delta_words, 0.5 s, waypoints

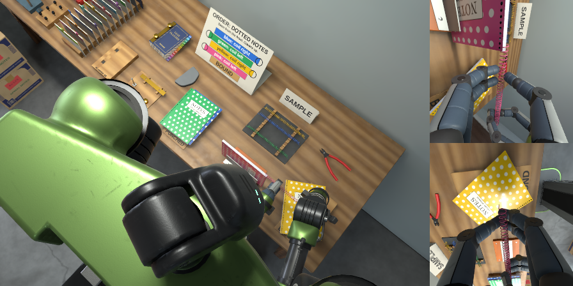R 292 1192 206, -1 100 0, -67 0 -75, 0, tips 0 -3 143, 12 3 146, -12 6 146. L 197 1172 280, 52 59 62, 41 -81 42, 7, tips 0 12 144, 12 -12 146, -12 -12 146. Base. Camera 1336, -1 94 35, 100 1 0

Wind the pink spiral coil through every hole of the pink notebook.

R right 0t500520489i500483491m500484492 L right 3 up 3 away 2 tipnear 34 tipleft 30 close 7t500490496i500508497m500509497 B500500500
